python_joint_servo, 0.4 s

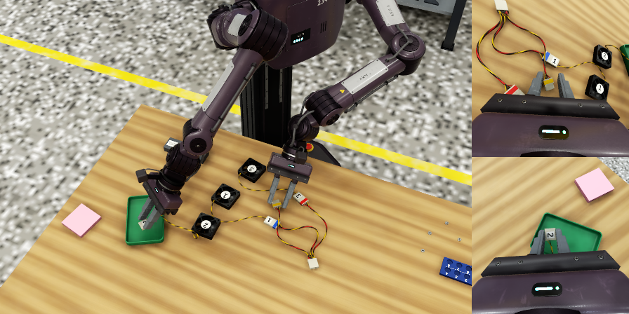R joints 126 6 131 113 2 -1 60, 336 -642 54, 1 -63 -78, -100 -1 0, 22. L joints 77 -10 -94 77 -41 -28 -55, 453 -311 29, 36 -60 -71, -65 -71 27, 30. Torso joints 683. Camera 1191 -795 1308, -56 28 -78, 50 86 -5
right.servo_j([2.199, 0.096, 2.289, 1.979, 0.035, -0.015, 1.050])
right.gripper.move(0.022)
left.servo_j([1.348, -0.175, -1.636, 1.351, -0.718, -0.493, -0.966])
left.gripper.move(0.030)
torso.move(0.683)

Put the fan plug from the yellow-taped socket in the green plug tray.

right.servo_j([2.194, 0.104, 2.290, 1.974, 0.039, -0.018, 1.050])
right.gripper.move(0.000)
